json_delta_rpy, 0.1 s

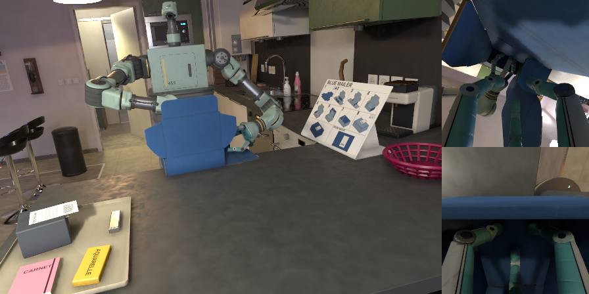R 422 -73 18, 0 0 -100, -89 45 0, 49, tips 0 -33 147, 28 16 146, -28 16 147. L 416 133 74, 17 -95 -28, 48 32 -81, 44, tips 0 30 147, 26 -15 146, -26 -15 147. Base. Camera 1639 -141 451, -94 19 -30, 22 97 -9

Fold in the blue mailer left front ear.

{"right": {"grip": 0.43}, "left": {"position": {"x": -5.6, "y": 6.3, "z": 2.0}, "rotation": {"roll": -0.5, "pitch": 5.4, "yaw": 1.7}}}
